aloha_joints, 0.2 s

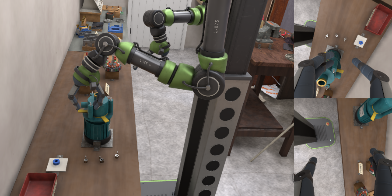R joints -23 -50 141 16 -110 25, 151 -162 1040, 28 11 -95, 96 -4 28, 126, tips 0 -75 146, 12 74 147, -12 74 147. L joints -20 -12 119 -22 -73 -147, 426 134 1042, 0 0 -100, 98 22 0, 44, tips 0 31 145, 12 -30 147, -12 -30 147. Torso joints 835. Base. Camera 388 1026 1607, -17 -85 -51, -99 14 9
[-0.356, -0.217, 2.081, -0.380, -1.270, -2.560, 0.35, 0.000, 0.031, 0.145, 0.012, -0.030, 0.147, -0.012, -0.030, 0.147, -0.394, -0.865, 2.453, 0.276, -1.918, 0.432, 1.00, 0.000, -0.075, 0.146, 0.012, 0.074, 0.147, -0.012, 0.074, 0.147, 0.835, 0.000, 0.000, 0.000]

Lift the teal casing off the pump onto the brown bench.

[-0.549, -0.177, 2.085, -0.498, -1.419, -2.355, 0.35, 0.000, 0.031, 0.145, 0.012, -0.030, 0.147, -0.012, -0.030, 0.147, -0.393, -0.865, 2.453, 0.276, -1.918, 0.430, 1.00, 0.000, -0.075, 0.146, 0.012, 0.074, 0.147, -0.012, 0.074, 0.147, 0.835, 0.000, 0.000, 0.000]
